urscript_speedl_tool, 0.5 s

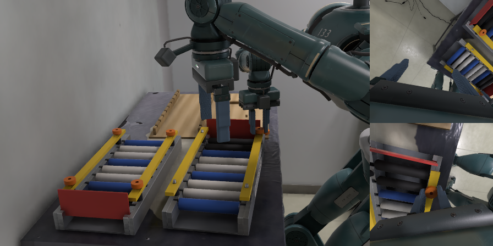R 192 492 1248, 0 100 1, 98 0 20, 28. L 35 280 752, 1 100 0, -19 0 98, 110. Base. Camera 590, -2 35 94, 100 6 0

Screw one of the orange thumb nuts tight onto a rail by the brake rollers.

speedl(in_tool([0.001, 0.002, 0.001, -0.01, 0.01, -1.84]), a=5) # right
rq_move(155) # right
speedl(in_tool([0.000, 0.000, 0.000, 0.00, 0.00, 0.00]), a=5) # left
rq_move(0) # left
set_base([0.000, 0.000, 0.000])
